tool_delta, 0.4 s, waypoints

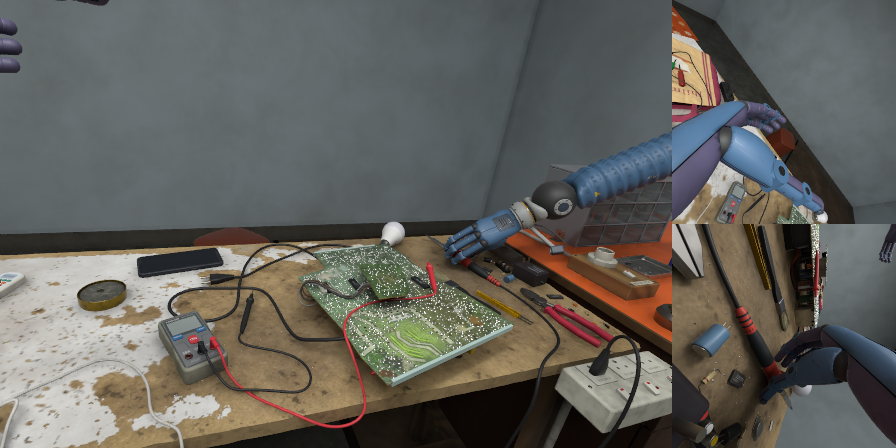R 349 380 806, -35 81 48, -84 -5 -53, 49, tips 15 10 144, 23 73 142, 6 74 143, -10 74 138. L -244 -22 343, 44 8 89, 88 -25 -41, 116, tips 15 27 139, 23 -111 142, 6 -111 142, -11 -111 137. Camera 1152, 4 37 93, 100 -10 0

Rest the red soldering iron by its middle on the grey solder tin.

R503500505500500500499t500501500i499498500m500497499r500498500 L500500499
